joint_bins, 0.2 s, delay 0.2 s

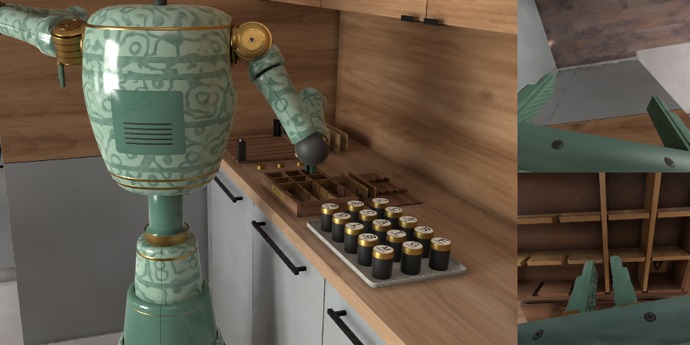R joints -20 30 19 125 87 -138 113, 240 -409 86, 0 -2 -100, 84 54 -1, 18. L joints 114 65 -115 103 130 -102 67, 426 369 303, 0 0 -100, 0 100 0, 110. Torso joints 525. Base. Camera -1687 -367 674, 95 6 -30, 7 -100 1

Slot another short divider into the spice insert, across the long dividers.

132 131 139 117 133 128 67 42 129 128 128 128 129 127 129 255 127 128 128 128
